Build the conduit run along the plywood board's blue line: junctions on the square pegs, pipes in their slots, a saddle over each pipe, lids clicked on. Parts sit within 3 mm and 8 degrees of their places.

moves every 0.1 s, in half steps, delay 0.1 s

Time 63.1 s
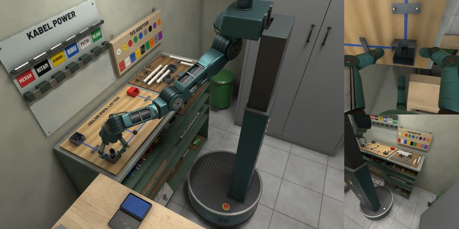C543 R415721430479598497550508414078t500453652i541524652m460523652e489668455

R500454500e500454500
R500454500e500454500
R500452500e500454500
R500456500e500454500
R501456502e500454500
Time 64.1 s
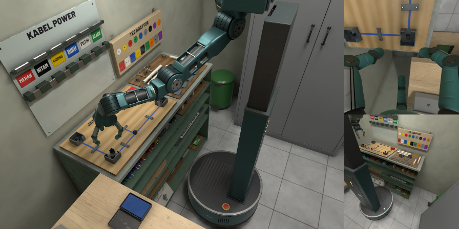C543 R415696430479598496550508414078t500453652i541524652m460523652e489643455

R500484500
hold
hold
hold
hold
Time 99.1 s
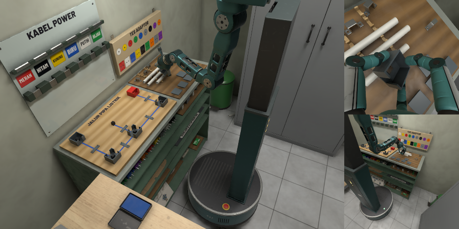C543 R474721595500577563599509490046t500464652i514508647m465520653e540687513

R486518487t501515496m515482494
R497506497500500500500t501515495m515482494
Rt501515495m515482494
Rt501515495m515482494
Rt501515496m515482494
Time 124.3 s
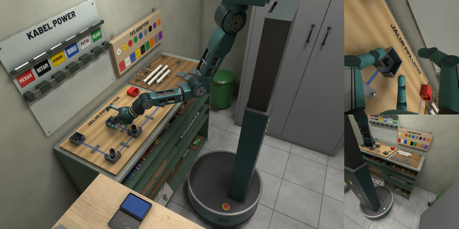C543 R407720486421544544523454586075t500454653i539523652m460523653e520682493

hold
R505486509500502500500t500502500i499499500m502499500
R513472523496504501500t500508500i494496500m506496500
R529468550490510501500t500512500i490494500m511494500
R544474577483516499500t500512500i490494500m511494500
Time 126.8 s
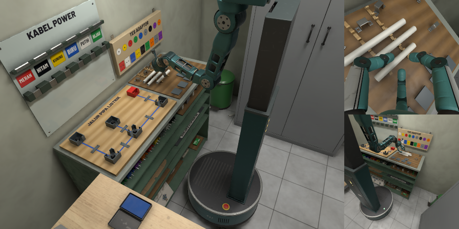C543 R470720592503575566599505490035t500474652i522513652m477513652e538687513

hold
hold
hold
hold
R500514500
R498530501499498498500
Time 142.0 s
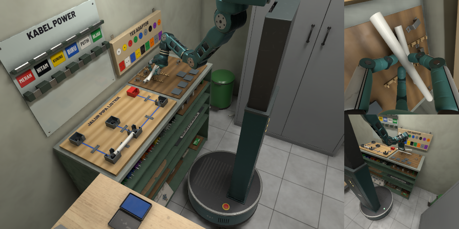C543 R456720589448582525483462591022t500483651i520512652m485509650e522673541

R469468440547434520500
R472472431547432512500
R475474426547430506500
R478476421546430500500
R479478419546430495500
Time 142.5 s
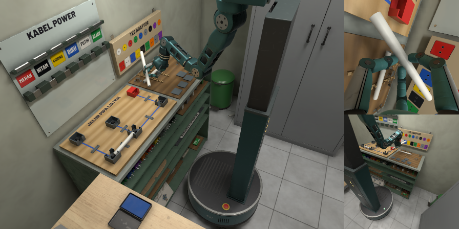C543 R448712572425564515446427543022t500483651i520512652m485509650e527681528

R482480420547432491500
R484484421546432487500
R489488422548434485500
R493492423547434481500
R501496421547436476500
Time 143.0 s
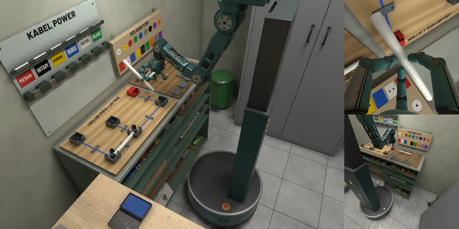C543 R444708550429570497433431471022t500483651i520512652m485509650e526683518

R507500421549438474500
R517508419548438470500t500503499i492496497m502499499
R524514416547440466500t500501500i494496498m501499500
R532520412546442464500
R535526411544442463500
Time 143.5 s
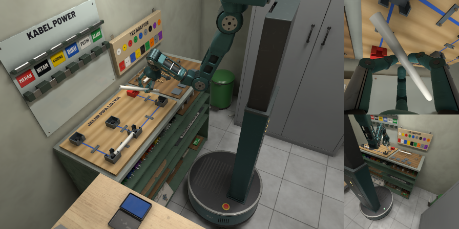C543 R449710528454589497454474415022t500483651i520512653m485509651e525684507

R532536412543444467500t500502499i493496497
R523544419538448473500
R513548436528460482500
R505544459516474491500
R501530481508488498500
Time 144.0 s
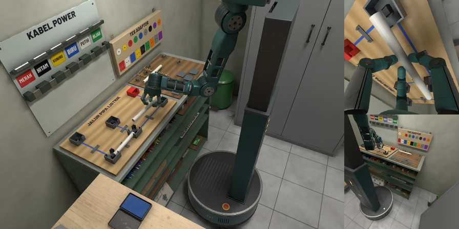C543 R456720508474596514495513401022t500483651i520512653m485509651e531686497

hold
hold
hold
hold
R499500498
R498502494
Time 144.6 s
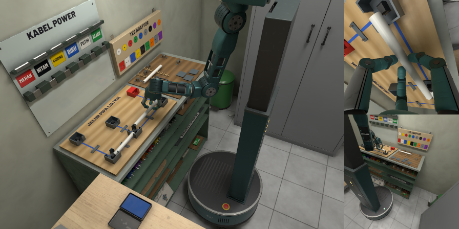C543 R456723507474595515498515401022t500483651i520512653m485509651e533686496

R498504494500498500500
R499506498
R500508500
R500510500
R500510500
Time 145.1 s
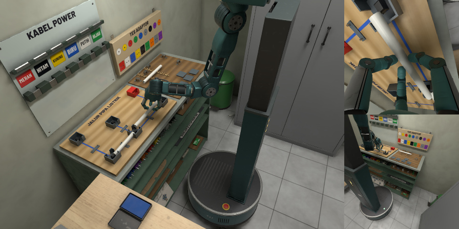C543 R456724506474595515499515401022t500483651i520512653m485509651e533686496

R500512500
R500512500
R500512500
R502510499
R502510499
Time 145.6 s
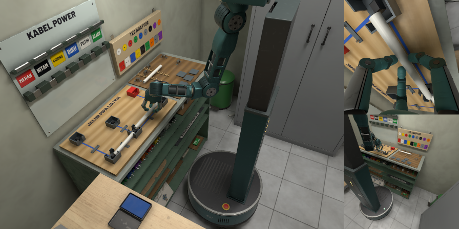C543 R456727506474595514499515401022t500483651i520512653m485509651e533687496

R500512500
R500512500
R500510500
R500512500
R500512500
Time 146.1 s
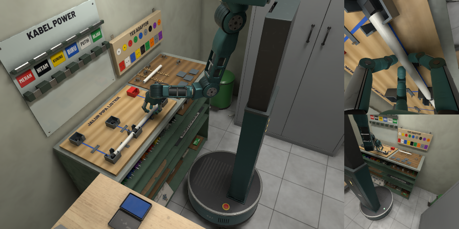C543 R456730506474595514499515401022t500483651i520512653m485509651e534687497

R500508500
hold
hold
R500502500t500501499i494497497m500500499
Rt500496500i498499498m497502500
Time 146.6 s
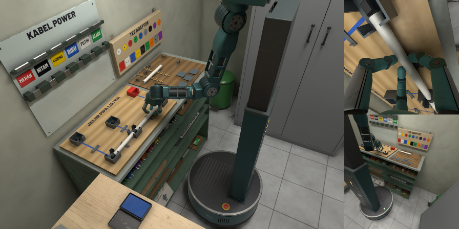C543 R456732506474595514499515401022t500483651i520512652m485509651e534687497

Rt500491501i502501500m493504501
Rt500490501i504502500m492505502
Rt500492501i504502501m492504502
Rt500497501m496502501
hold
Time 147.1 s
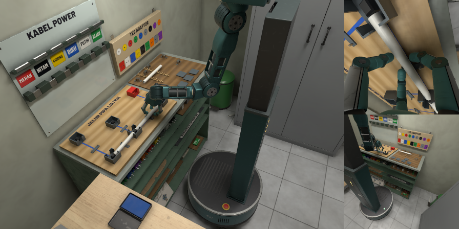C543 R456732506474596514499515401036t500473652i523513652m478513652e534687497

R500498500t500501500
R500488500
R500472500
R499448502499500498500
R499424504498496492500
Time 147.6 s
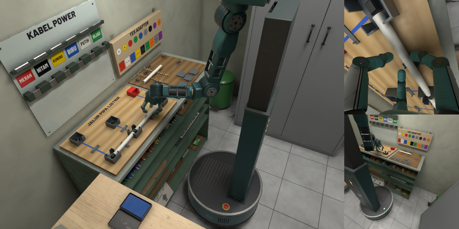C543 R456728506474596514499515401040t500472652i524514653m476514652e534687496

R494408514497494488500
R487402527496494487500
R479406543498496486500
R473416561501500489500
R473428576502504491500
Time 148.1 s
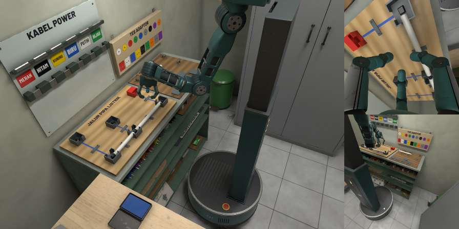C543 R453704513484598511504512401040t500472652i524514653m476514652e522683497

R477438587502506493500
R481448595502508491500
R486456599502510491500
R492464604499510490500
R496472605499510488500
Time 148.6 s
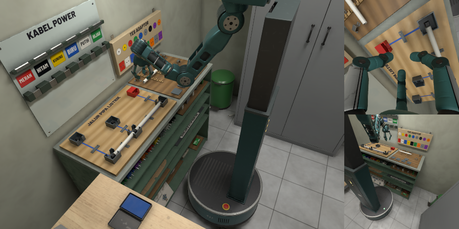C543 R448690537492599513498513401040t500472652i524514653m476514652e506675505

R499476608499510488500
R501480610497508488500
R503484609495504489500
R501488610493502490500
R500492610490500493500
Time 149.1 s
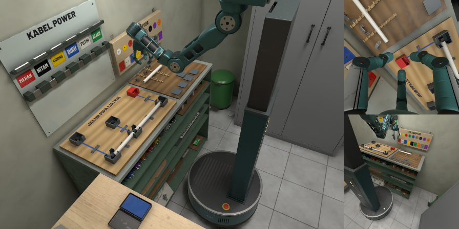C543 R448684566505600509493509401040t500472652i524514653m476514652e497665522

R498494611488496493500
R495496607488492495500
R493498602487492497500
R492500583488492501500
R494500560493494504500
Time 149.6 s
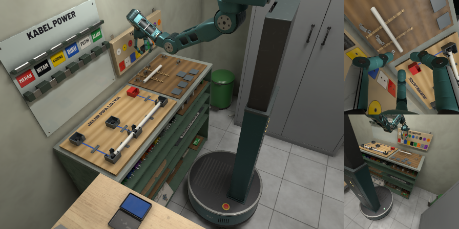C543 R447683594511599496498497400040t500472652i524514653m476514652e492649541

R495500535
hold
R498498501
R499500498
R500500500500500500500
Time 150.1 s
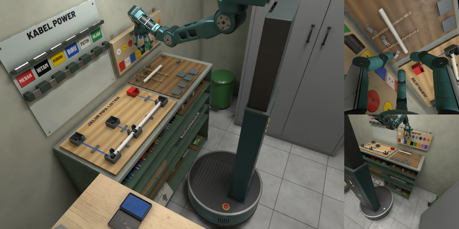C543 R447683601509599495500495400040t500472652i524514653m476514652e492642548

hold
R500500500
R499504498
R499512498e500512500
R500524500e500526500
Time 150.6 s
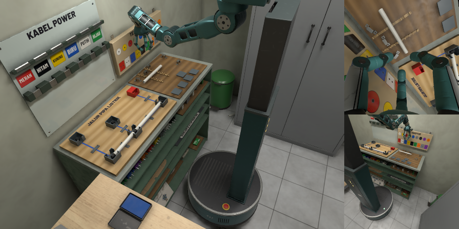C543 R446684601509599495500495400040t500472652i524514653m476514652e492642548

R500536500e500538500
R500546500e500542500
R500552500e502544499
R500548500e500542500
R500542500e500542500
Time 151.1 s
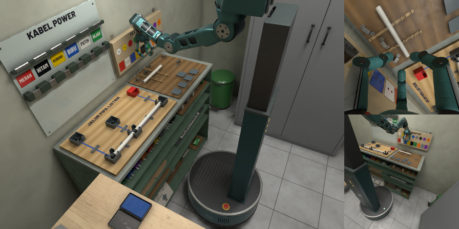C543 R447695601509599495500495400040t500472652i524514653m476514652e492652547

R500540500e500542500
R500540500e500542500
R500542500e500542500
R500542500e500542500
R500540500e500542500
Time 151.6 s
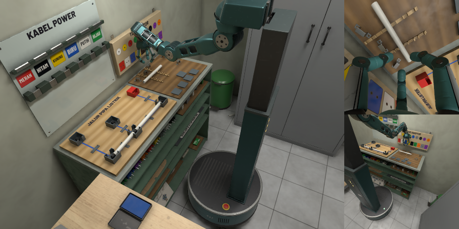C543 R447706601509599495500495400040t500472652i524514653m476514652e492663547

R500538500e500542500
R500542500e500542500
R500542500e500542500
R500542500e500542500
R500538500e500540500
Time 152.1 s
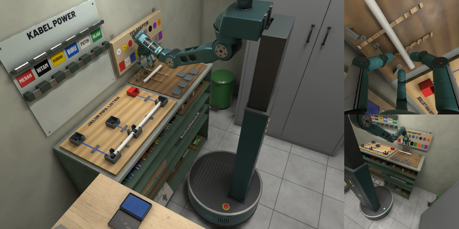C543 R447718601509599495500495400040t500472652i524514653m476514652e492675547

R500530500e498536501
R500518500e498526501
hold
hold
hold
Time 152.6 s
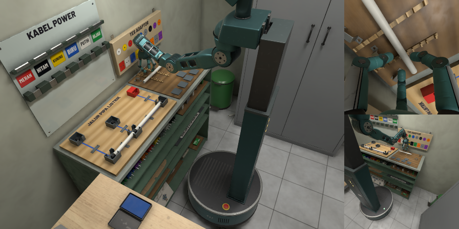C543 R446723601509599495500495400040t500472652i524514653m476514652e492682548

hold
hold
R499514498
R497528497
R497542497
R498548499
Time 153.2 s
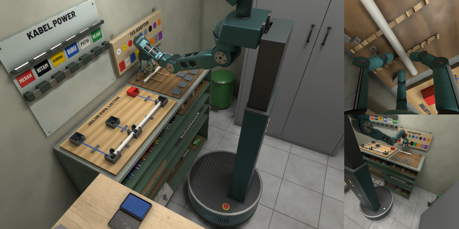C543 R446726600509599495500495400040t500472652i524514653m476514652e492683547

R499542498
R500530500
R500516500
hold
hold
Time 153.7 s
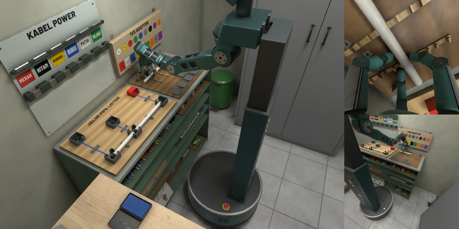C543 R446735600509599495500495400039t500472652i524514652m476514652e493685546

hold
Rt500505500m504498500
Ri501500500
Rt500505500m504497500
Rt500505500m504497500
R500500500m504497500
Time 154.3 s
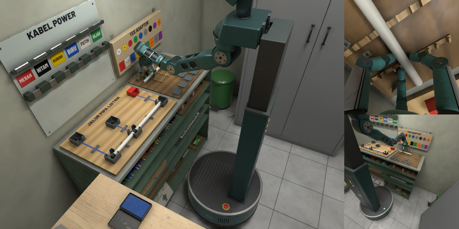C543 R446735600509599495500495400032t500478652i523513652m480512653e493685546

Rt500501499i498499499m503498498
Rt500504498i493496498m506496497
Rt500506497i491495497m508495496
Rt500504498i493496498m506496497
Rt500504498i493496497m507496496
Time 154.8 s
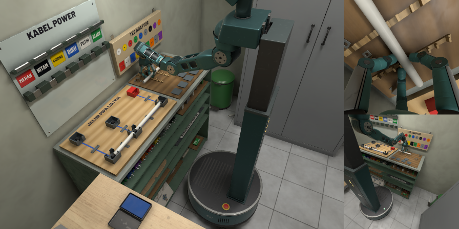C543 R446735600509599495500495400027t500481651i522513652m482511652e493685546

R502500499500500500500i492496497
hold
Rm507496497
R502490501t500501500i496498499m505497498
R502474499t500502499i496498499m506497498
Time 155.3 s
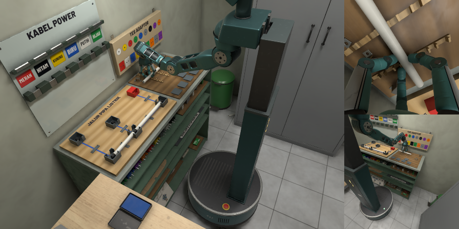C543 R446734600509599495501495400024t500482651i519511651m482510651e493685546

R497450490500498500500t500504499i495497498m506496498
R489430468499494502500t500502499i496498498m503498499
R478428437499488502500
R470442407497480505500t500501500i495497499
R463458388493472506500t500502499i494497498m503498498
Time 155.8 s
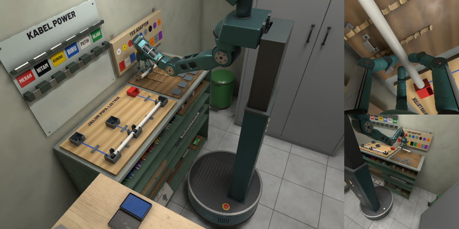C543 R443720591508600495507494400022t500483651i521512651m485508651e491685544

R463474382492466508500t500503499i493496497m504498498
R462484380492464508500m505497498
R462492378494462510500t500503499i492496497
R460494378494462510500t500503499
R460498378494462510500t500501500i495497498m502499499
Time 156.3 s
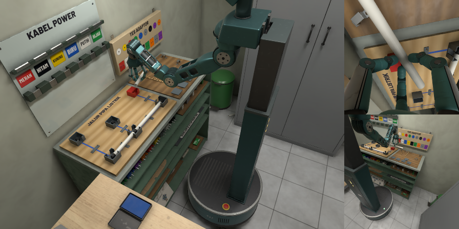C543 R433714559501600491539491408021t500484650i521512651m486508650e489693529

R460500378494464510500
R462500378495464512500
R462500380495464512500
R460500378495462512500
R460500378497464513500
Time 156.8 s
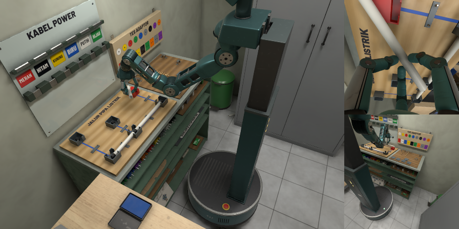C543 R422714526496599487568493427020t500484651i520512651m486508650e487697514

R460500380497464513500
R462500380497464513500t500501500i496497499
R462500380497464513500t500502499i497498499m503498499
R468500401499472511500t500497502i502501503m496502503
R484500450500486506500t500497502i504502503
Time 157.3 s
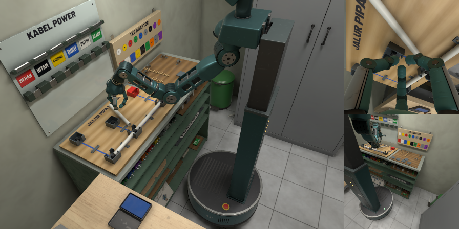C543 R412714494490598483589501454013t500486650i515509650m489506649e487697499

Rt500501500i499499500m501500500
R501500504t500498501i499499501m498501501
R501498504500500500500t500494501i503502501m495503501
R504492507503498497500t500488501i508505501m490506501
R508490514507496496500
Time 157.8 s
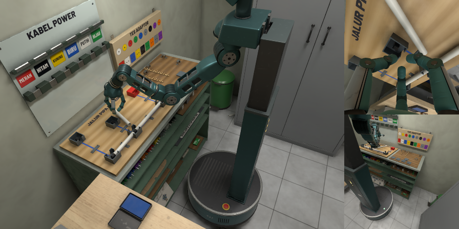C543 R411714491489598483590503457024t500479653i518510653m483510652e486697496

R515500523512492492500
R516514527516490491500
R512530522518490489500
R505540511516490489500
R501538504512492492500
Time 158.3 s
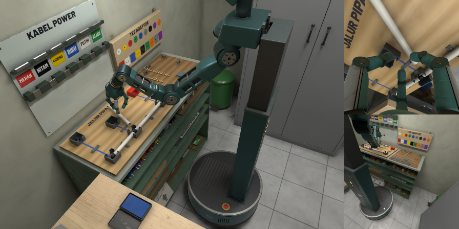C543 R414717496497600495593501464039t500472653i524514653m476514652e486697497

R502528499507496496500
R502514499504498499500
hold
hold
hold
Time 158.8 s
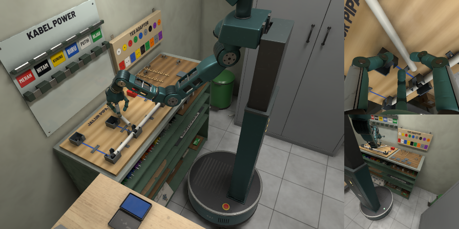C543 R415722496500600500594500467039t500472653i524514653m476514652e488698496

R498514499
R498528499
R499542498
R502548499
R500542500
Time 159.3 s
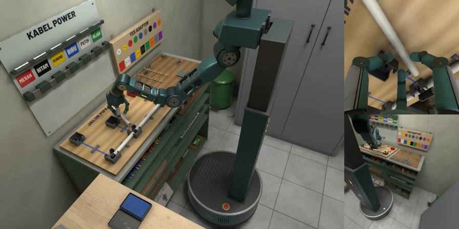C543 R414729496500600500594500467039t500472653i524514653m476514652e489700496

R500530500
hold
R500504500
hold
hold
Rt500503500i497498500m502499500
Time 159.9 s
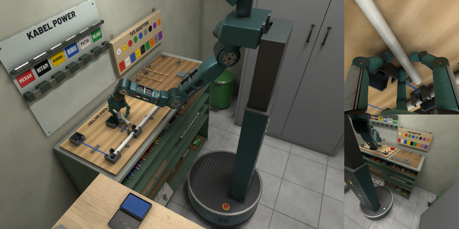C543 R414734496500600500594500467039t500472653i524514653m476514652e491703496

Rt500505500i495497500m504498500
Rt500505500
Rt500505500i495497500m504498500
Rt500505500i499500500m504498500
Rt500502499i498499499m502499500
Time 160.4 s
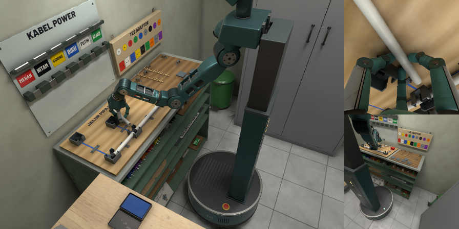C543 R414734496500600500594500467029t500478653i520512653m480511652e491703496

Rt500503498i494496497m504498498
Rt500506497i489494495m507496496
Rt500507497i489494495m507496496
hold
hold
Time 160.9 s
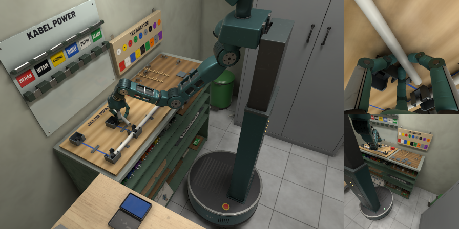C543 R414734496500600500594500467024t500481651i520511653m484509651e491703496

R500482500
R499460498
R495440489498498501500
R491432474496496501500
R483444445493490504500
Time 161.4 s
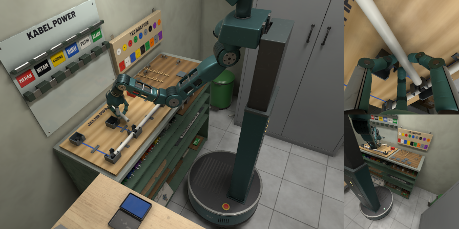C543 R414725495500600499595500468024t500482651i520511653m484509650e489700495

R474466416490484507500
R469484403488482508500
R466490401486482510500
R468496401487482512500
R468500401487482512500
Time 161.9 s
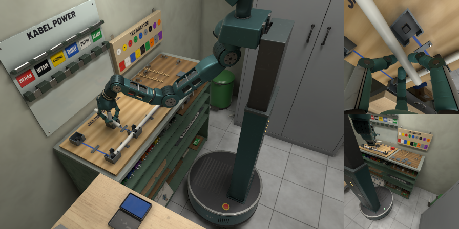C543 R406718471493599489598504482023t500482651i520511653m484509650e484693488

R468502401487482512500
R469504403487484512500
R470510409489486511500
R474516420490488509500
R480522443493492506500
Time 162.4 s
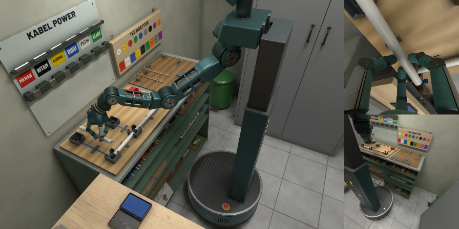C543 R398719446487596477599513496023t500482651i520511653m484509650e483687479

R488524466497496505500
R494516487
hold
hold
hold
